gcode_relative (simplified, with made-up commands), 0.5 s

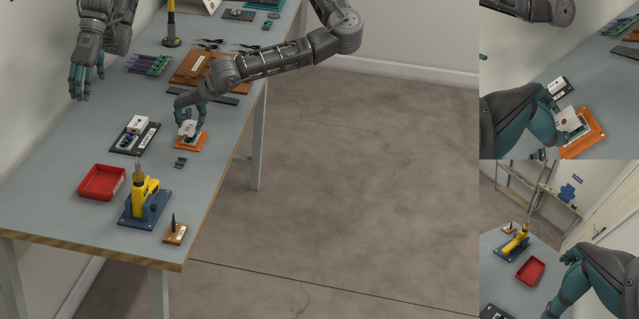R 609 -184 1038, 0 0 -100, 100 0 0, 96, tips 15 -12 123, 21 106 124, 4 106 125, -13 107 122. L 447 25 858, 1 -2 -100, 3 100 -2, 24, tips 15 -19 124, 15 -71 125, 6 -45 63, -10 -42 56. Base. Camera 1992 475 1869, -80 -15 -57, -22 98 4

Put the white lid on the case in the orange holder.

T2 G91 G1 X-4.3 Y-0.3 Z-7.0 A8.5 B-0.3 C0.4 S8.9
